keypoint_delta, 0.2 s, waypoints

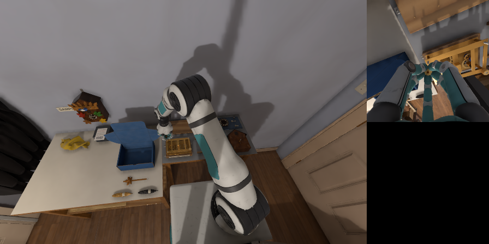R -118 826 526, 0 100 0, 37 0 -93, 12, tips 0 -14 147, 14 -5 147, 9 11 146, -8 11 147, -13 -4 146. Base. Camera 1829, 0 78 62, 100 0 0

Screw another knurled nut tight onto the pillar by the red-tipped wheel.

R501500501503500489494500510t500509495i486504492m493492494r508489493l513502493 B500500500
